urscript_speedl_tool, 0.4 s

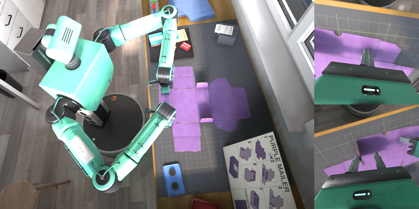R -28 1023 395, -1 97 25, -1 -25 97, 46. L -32 1086 583, 0 100 0, -2 0 100, 0. Base. Camera 1101, -7 90 42, 100 8 0

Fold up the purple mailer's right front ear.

speedl(in_tool([-0.002, 0.076, 0.092, -0.10, 0.00, 0.00]), a=5) # right
rq_move(227) # right
speedl(in_tool([-0.002, 0.059, -0.058, 0.05, -0.01, 0.02]), a=5) # left
rq_move(156) # left
set_base([0.000, 0.000, -0.002])
